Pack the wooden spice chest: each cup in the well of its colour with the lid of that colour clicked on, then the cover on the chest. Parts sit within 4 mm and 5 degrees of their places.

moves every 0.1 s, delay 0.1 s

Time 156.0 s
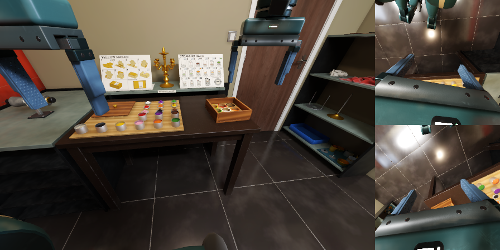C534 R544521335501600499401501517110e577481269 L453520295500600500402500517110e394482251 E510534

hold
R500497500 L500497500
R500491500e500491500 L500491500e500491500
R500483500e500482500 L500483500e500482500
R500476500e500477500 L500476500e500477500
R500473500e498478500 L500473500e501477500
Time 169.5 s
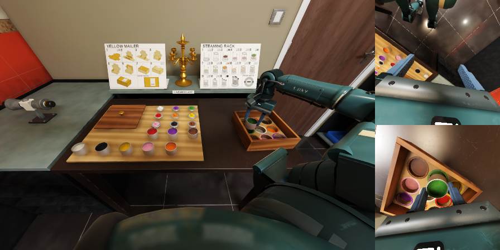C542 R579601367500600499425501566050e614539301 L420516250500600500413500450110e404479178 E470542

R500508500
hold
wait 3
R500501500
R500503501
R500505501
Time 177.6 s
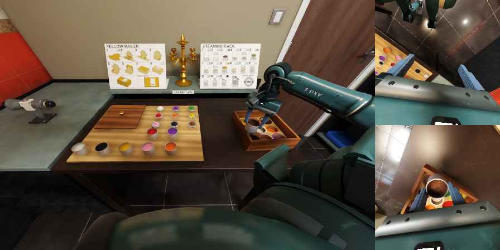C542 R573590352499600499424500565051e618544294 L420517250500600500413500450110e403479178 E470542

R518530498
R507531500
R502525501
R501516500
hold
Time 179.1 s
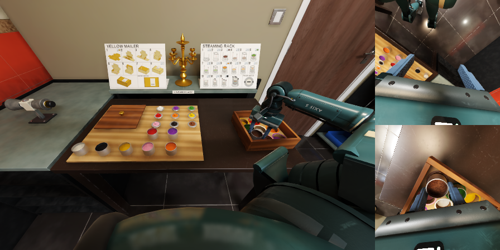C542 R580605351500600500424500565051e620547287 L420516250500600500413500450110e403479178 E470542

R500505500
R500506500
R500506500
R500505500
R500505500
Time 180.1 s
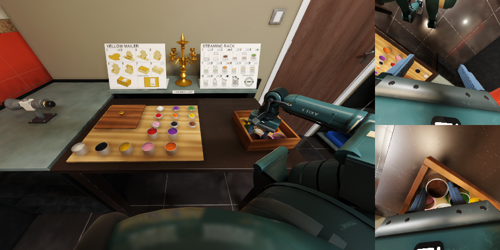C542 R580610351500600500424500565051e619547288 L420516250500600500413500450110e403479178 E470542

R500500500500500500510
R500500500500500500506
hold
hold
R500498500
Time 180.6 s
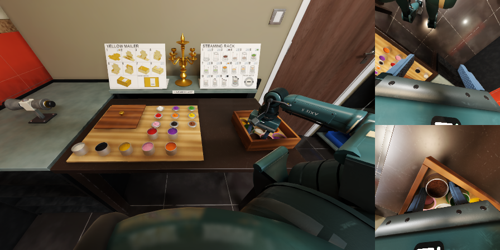C542 R580610351500600500424500565057e619547288 L420516250500600500413500450110e404479178 E470542

R500491500
R499483500
R498472500
R494466500500503500500
R483470501500508500500
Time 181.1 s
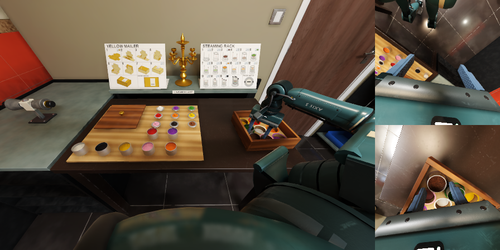C542 R580601351500600500424500565057e620547288 L420516250500600500413500450110e404479178 E470542

R469479503500515500500
R453488506500522500500
R441494507500528500500
R434498506499531500500
R433500506500532501500
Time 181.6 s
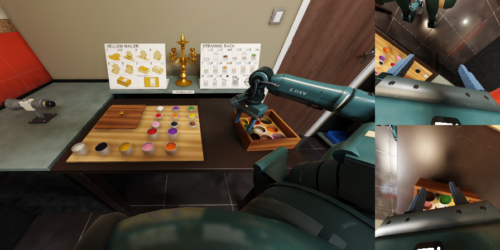C542 R557593354501600500453500588057e614539301 L420516250500600500413500450110e404479178 E470542

R433500507500532501500e462471544
R433500507500532501500e454471543
R433499507500532501500e450475539
R432500506500533501500e445479535
R432500507501533501500e441485531
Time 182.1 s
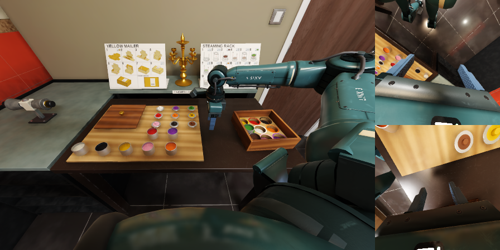C542 R522593356500600499509501600057e592525324 L420516250500600500413500450110e404479178 E470542

R433500507501532500500e438489526
R434503506500532501500e438492520
R437507506500530501500e440499515
R449515505500524501500e450506510
R463521504500518501500
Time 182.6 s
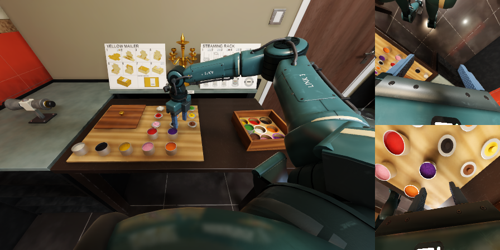C542 R488595359501600499560500580057e560520337 L420516250500600500413500450110e404479178 E470542

R480522503500511501500
R492518502
R498511501501501500500
hold
hold
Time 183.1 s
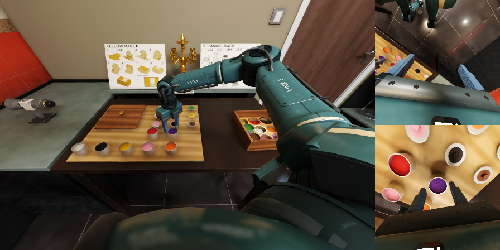C542 R480604360500600500571500571057e548524339 L420516250500600500413500450110e404479178 E470542

hold
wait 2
R500504500500500500509
R500508500
R501513500
R500514501
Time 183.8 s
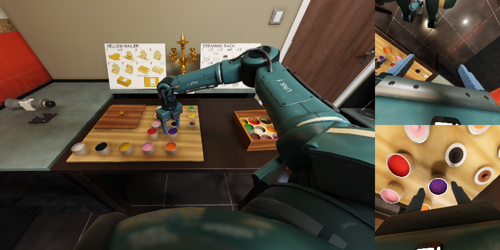C542 R481606360500600500571500571066e548525339 L420516250500600500413500450110e404479178 E470542

R500510500
R500506500
hold
hold
hold
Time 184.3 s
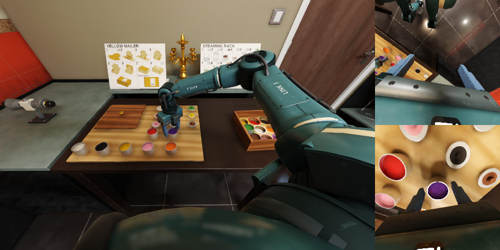C542 R481610360500600500571500571066e547527339 L420516250500600500413500450110e404479178 E470542

R500500500500500500474
hold
hold
hold
hold
hold
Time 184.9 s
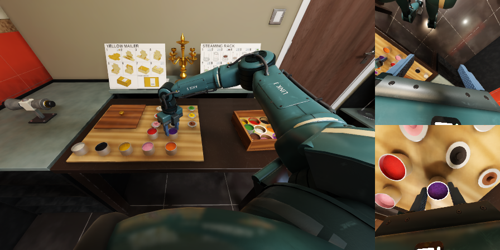C542 R481610360500600500571500571051e547527339 L420516250500600500413500450110e404479178 E470542

R500495500
R500487500
R504475500
R510464499
R521459498
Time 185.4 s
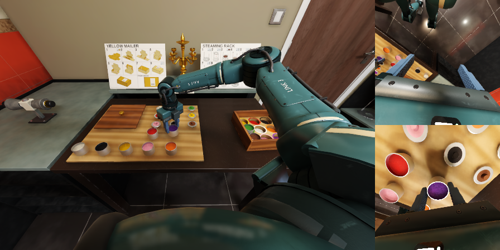C542 R482603360500600500571500571050e549525339 L420516250500600500413500450110e404479178 E470542

R534462498e537482492
R549473498500499500500e549486488
R561484497
R567493496499499500500
R569498497499499499500
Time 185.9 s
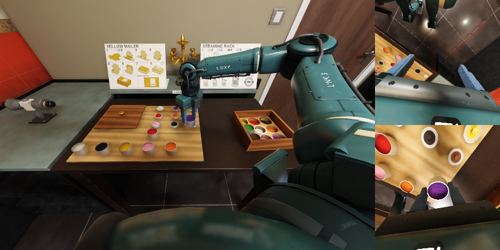C542 R505588359499600500570500571050e571518333 L420517250500600500413500450110e403479178 E470542

R570500497500498499500
R570501496
R570502496
R570501496499499499500
R570501497
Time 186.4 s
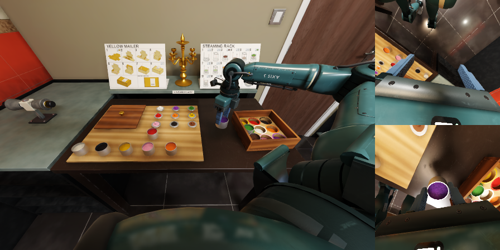C542 R541588357499600500568500573050e601528317 L420517250500600500413500450110e403479178 E470542

R570501496500499499500
R571501496500499499500e525534457
R571500496500498499500e518533461
R570501497
R571501496
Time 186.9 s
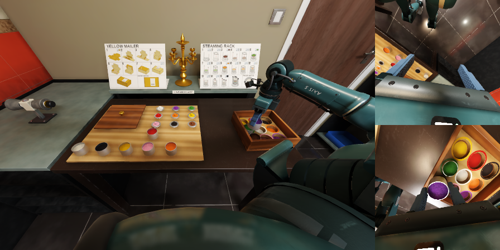C542 R578588355499600500566501575050e617545295 L420516250500600500413500450110e403479178 E470542

R568502496499499499500e509505473
R562504497e507498479
R550511498500499499500e505498484
R535521499e503501488
R520527500e501503494
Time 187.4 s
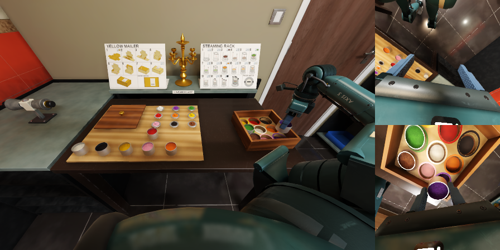C542 R608592354499600499565501576050e621549282 L420516250500600500413500450110e403479178 E470542

R508524501
R502517500
hold
R500501500
hold
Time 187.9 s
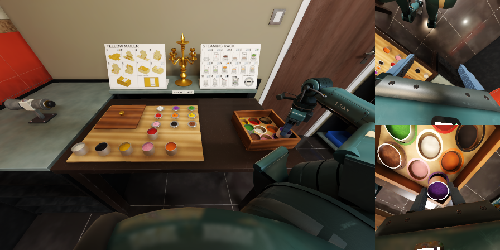C542 R612601353500600500565500576050e621550279 L420516250500600500413500450110e403479178 E470542

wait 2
R500501500
R500503501
R500505501
R500506501
R500506500
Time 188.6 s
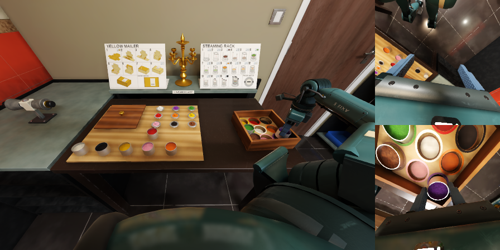C542 R612602354500600500565500576050e621550280 L420516250500600500413500450110e404479178 E470542

R500506500
R500505501
R500505501
R500506500
R500506500
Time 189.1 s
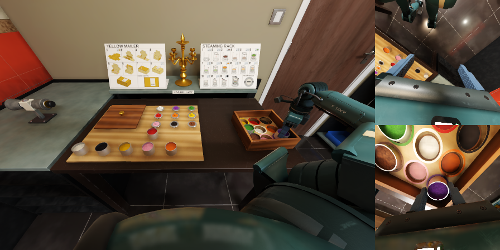C542 R612605354500600499565501576050e621550280 L420516250500600500413500450110e404479178 E470542

R500500500
hold
R500499500
hold
hold
hold
